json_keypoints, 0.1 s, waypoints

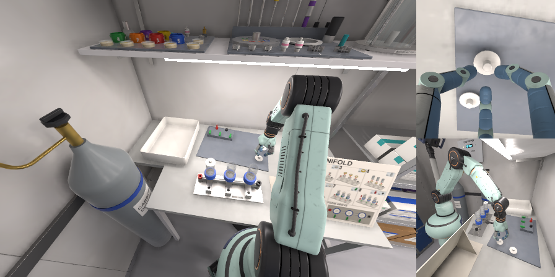R 367 -387 70, 1 1 -100, 92 40 1, 29, tips 0 -22 147, 19 11 147, -19 11 146. Base. Camera 41 170 724, 63 -35 -69, -48 -87 0
{"arm": {"points": [366.4, -388.1, 190.3, 344.8, -397.0, 70.1, 389.4, -377.6, 70.5], "thumb": [0.0, -22.3, 146.8], "index": [19.4, 11.3, 146.6], "middle": [-19.1, 11.1, 146.3]}, "base": [0.0, 0.0, 0.000]}

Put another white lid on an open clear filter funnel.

{"arm": {"points": [365.7, -391.8, 184.3, 344.5, -401.4, 64.0, 389.3, -382.1, 64.5], "thumb": [0.0, -22.6, 145.4], "index": [19.5, 10.9, 145.8], "middle": [-19.0, 11.1, 146.3]}, "base": [0.3, -0.3, 0.001]}
